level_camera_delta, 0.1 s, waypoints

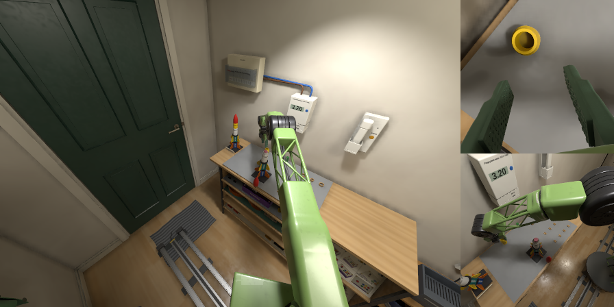R 303 794 1102, 16 99 4, 28 0 -96, 56. Base. Camera 931, 0 63 78, 100 0 0

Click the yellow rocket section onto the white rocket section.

R502511511501498499500 B500500500
